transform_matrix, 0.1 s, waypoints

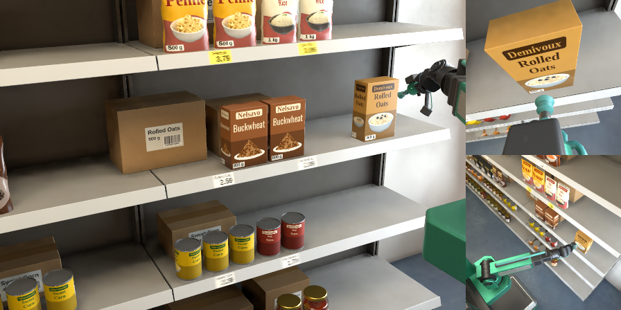R 712 -270 177, 86 1 -51, 1 -100 0, 40. Camera -555 971 577, 85 -41 -34, -44 -90 -2
matrix: 0.513 0.012 0.859 0.712 0.003 -1.000 0.012 -0.270 0.859 -0.003 -0.513 0.177; gripper: 0.040

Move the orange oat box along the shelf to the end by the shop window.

matrix: 0.588 0.008 0.809 0.700 0.005 -1.000 0.006 -0.270 0.809 0.001 -0.588 0.178
